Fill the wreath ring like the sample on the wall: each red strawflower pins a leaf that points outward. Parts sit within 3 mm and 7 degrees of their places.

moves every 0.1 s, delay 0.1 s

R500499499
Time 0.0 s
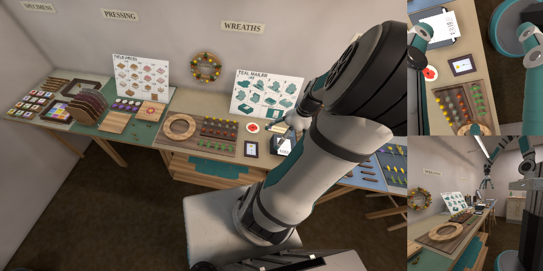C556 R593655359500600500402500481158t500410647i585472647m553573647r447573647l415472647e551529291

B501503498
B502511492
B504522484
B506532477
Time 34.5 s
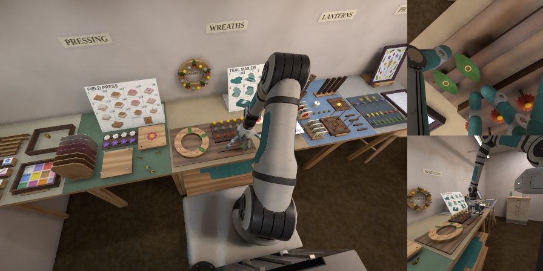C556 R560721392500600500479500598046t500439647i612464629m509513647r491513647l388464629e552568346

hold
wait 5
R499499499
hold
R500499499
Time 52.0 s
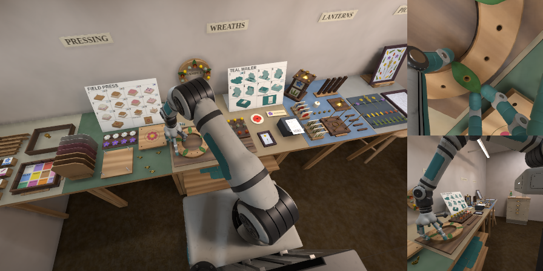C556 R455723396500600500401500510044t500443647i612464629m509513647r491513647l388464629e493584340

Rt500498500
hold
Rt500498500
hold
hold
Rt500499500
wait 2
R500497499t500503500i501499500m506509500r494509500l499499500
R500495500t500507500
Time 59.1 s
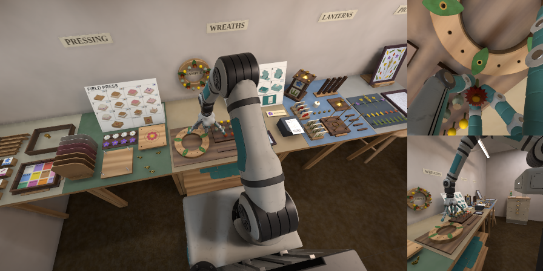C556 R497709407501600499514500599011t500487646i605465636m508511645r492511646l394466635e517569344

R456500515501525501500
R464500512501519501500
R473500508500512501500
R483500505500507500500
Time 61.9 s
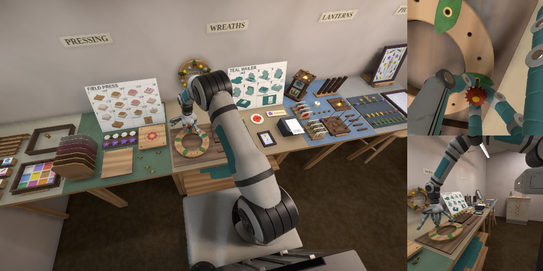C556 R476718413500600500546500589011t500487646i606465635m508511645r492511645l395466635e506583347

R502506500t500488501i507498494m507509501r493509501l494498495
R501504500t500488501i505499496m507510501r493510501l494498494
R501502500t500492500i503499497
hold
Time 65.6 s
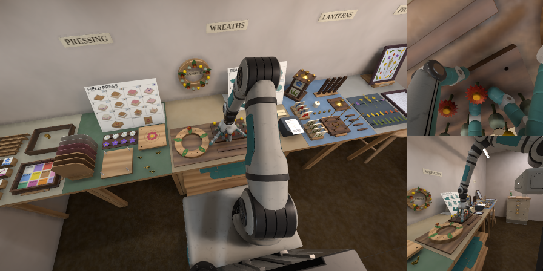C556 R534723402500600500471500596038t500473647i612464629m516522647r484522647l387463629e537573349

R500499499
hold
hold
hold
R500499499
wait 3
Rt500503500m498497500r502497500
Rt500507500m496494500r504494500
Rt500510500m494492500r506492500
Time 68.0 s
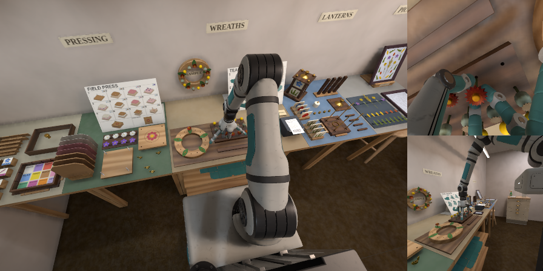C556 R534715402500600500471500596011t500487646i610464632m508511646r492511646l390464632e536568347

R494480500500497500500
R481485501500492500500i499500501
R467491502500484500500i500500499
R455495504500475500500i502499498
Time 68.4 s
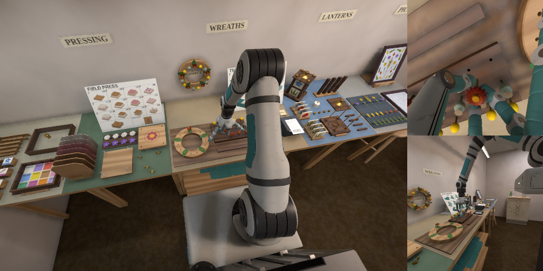C556 R526710402500600500459500591010t500487646i608465633m508511646r492511646l390464632e532564344

R451498504500472500500i501500499l499500499
R454499503500473500500
R462500503500478501500
R472500502500485501500l501500500
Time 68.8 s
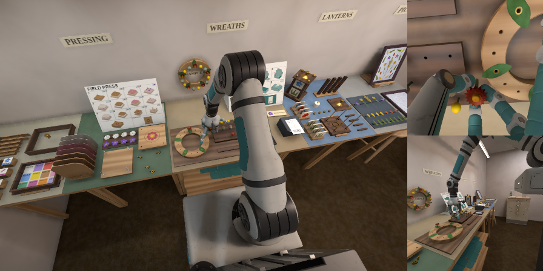C556 R506710404501600500427501568010t500487646i609465632m508511646r492511646l389464631e522566344

R482500501500491501500l501500501
R491500500500495500500
R496501499
Rl500500499
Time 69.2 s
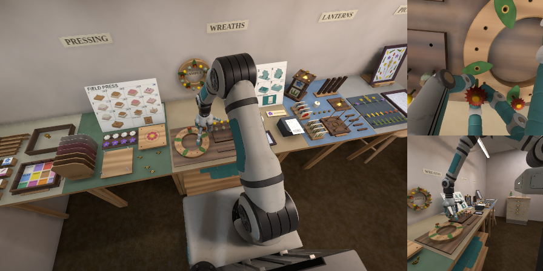C556 R500710405501600500421501561010t500487646i609465632m508511646r492511646l390464632e518568344

hold
Rl499500499
Rl500500501
hold
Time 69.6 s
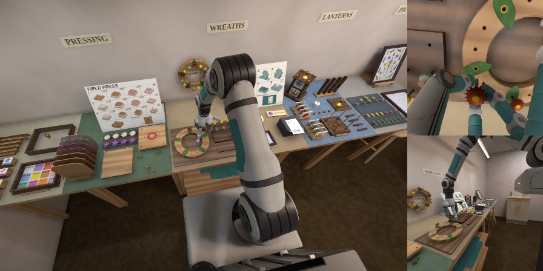C556 R500710405501600500421501561010t500487646i609465632m508511646r492511646l389464631e518568344

hold
R504504495l500500499
R506510491
R505512493
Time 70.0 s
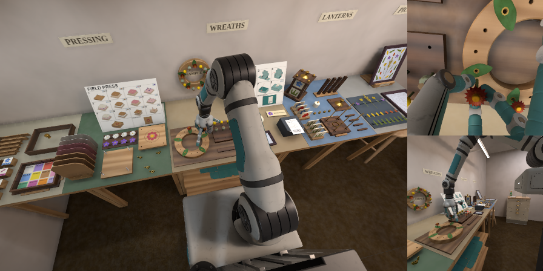C556 R501713403501600500421501561010t500487646i609465632m508511646r492511646l393465634e518568344

R502510499
R500506502
R500503501
R500502500
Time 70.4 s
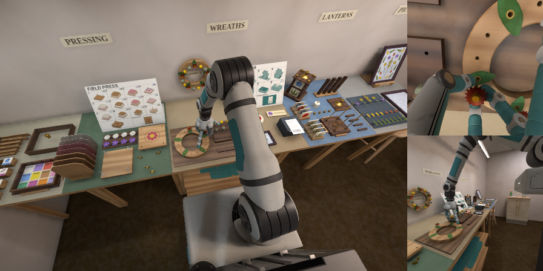C556 R501716403501600500421501561010t500487646i609465632m508511646r492511646l393466635e518571345

R501501500
R501501500
hold
R501500499
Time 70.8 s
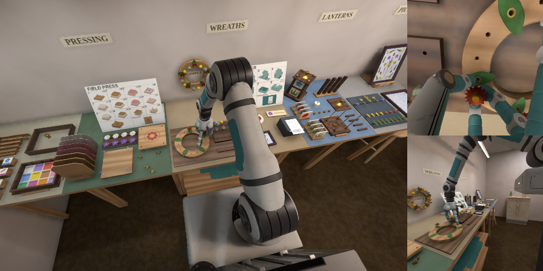C556 R501717403501600500421501561010t500487646i609465632m508511646r492511646l393466635e518572346

hold
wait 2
R500503500t500499500i501500499m501501500r499501500l498499498
R500506500t500494501i502499498m504505501r496505500
R500506500t500488501i503499497m507509501r493509500
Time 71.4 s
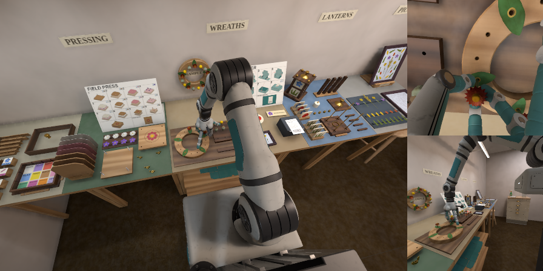C556 R501718404501600500421501561011t500486646i609465632m508511646r492511646l394466635e518573347

R500505500t500488501i503499497m507510501r493510501l497499497
Rt500492500
R501500499
Rr499502500
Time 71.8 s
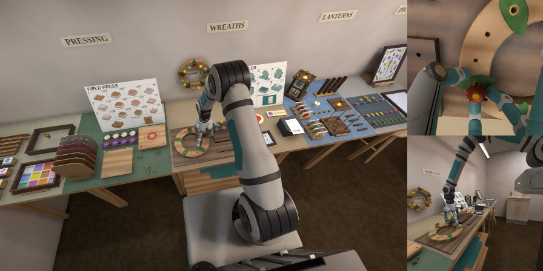C556 R500720404501600500421501561035t500474647i612464629m515521647r485521647l395466636e517574347

hold
hold
R501491499
R502481499
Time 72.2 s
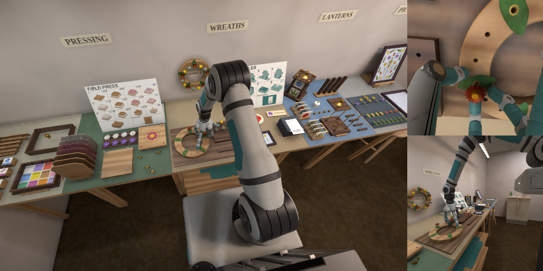C556 R500720404501600500421501561037t500473647i612464629m515522647r485522647l396466637e517573347

R505471499500501501500
R513467499500504501500
R532474500500512500500
R551486500500520500500
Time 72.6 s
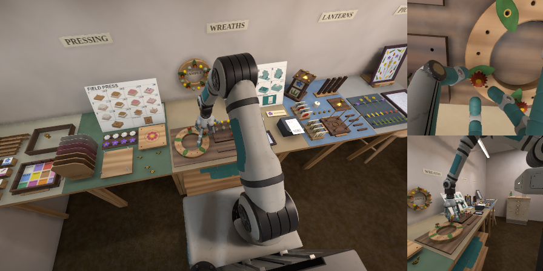C556 R505708404500600500424500565038t500473647i612464629m516522647r485522647l396466637e523564342

R561495501500525500500
R562499501500526500500
R557503500500524500500
R550507500500520499500
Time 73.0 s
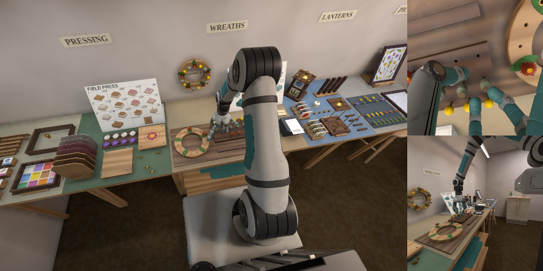C556 R530706404499600500453500588038t500473647i612464629m516522647r485522647l396466637e536562343

R537511500500514499500
R525513499500508500500
R513511499500504500500
R505508499
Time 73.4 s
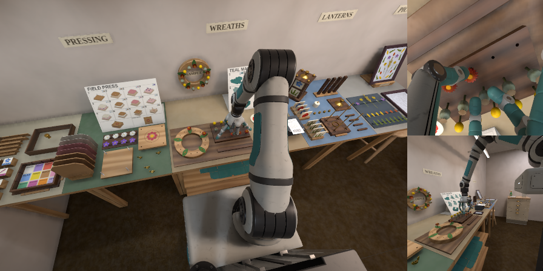C556 R545711404499600500471500596038t500473647i612464629m515522647r485522647l396466637e543566345

R502504499
R501501500
hold
hold
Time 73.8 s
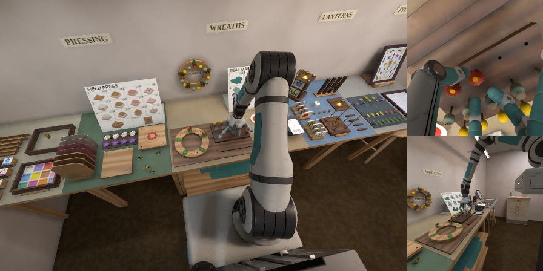C556 R546713405500600500471500596038t500473647i612464629m515522647r485522647l396466637e543567346

R500508498
R500517498
R500518498
R500514498
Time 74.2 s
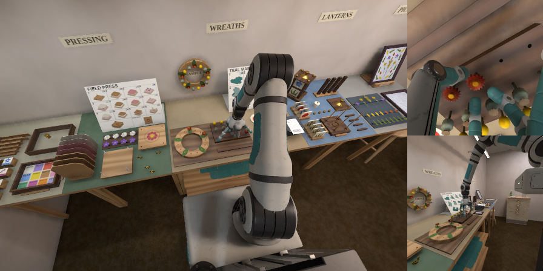C556 R545719404500600500471500596038t500473647i612464629m515522647r485522647l396466637e543571349

R500510498
R501507499
R501503499
hold
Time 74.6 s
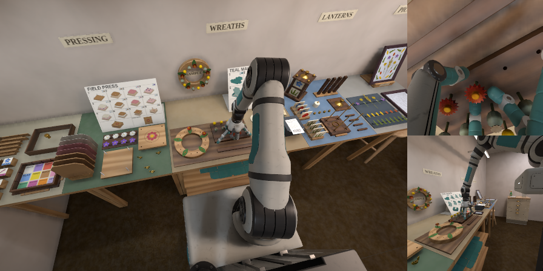C556 R546723404500600500471500596038t500473647i612464629m515522647r485522647l396466637e543574350

hold
Rt500504500m498497500r502497500l492497493
Rt500507500m496494500r504494500
Rt500510500m494491500r506491500
Rt500502499m499498499r501498499
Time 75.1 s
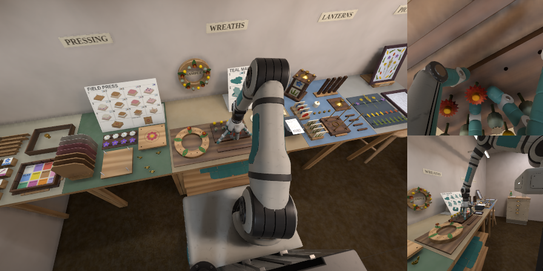C556 R546723404500600500471500596026t500480647i612464629m512517647r488517647l389464631e543574350

Rt500503499i499500501m498497499r502497499l500501500
Rt500502500i501500500m498498500r502498500l499500499
Rt500504500m497497500r503496500
Rt500504500m497497500
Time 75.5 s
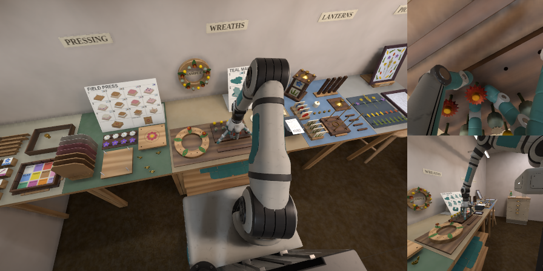C556 R546723404500600500471500596020t500482646i613463629m510514647r490515647l388464630e543574350

Rt500502499i498500502m499498499r501498499l501500501
Rt500500501i499500501m500499500r501499500l500500499
R500497499t500501500m500499500r501499500l501500500
R500494499i498501501m499499500l502501502
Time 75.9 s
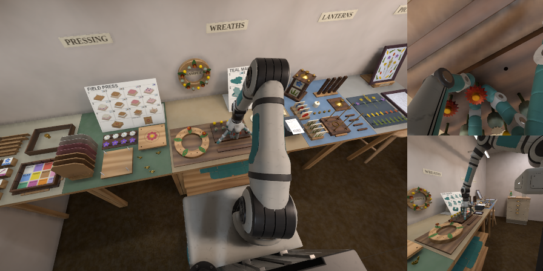C556 R546723404500600500471500596014t500485646i613463629m509512646r491512646l389464630e543573350

R500489499i500500499l499500499
R501484499t500502499i499500501m499499499r501498499l501500501
R501481499i498501502l503501503
R501478499i497501503
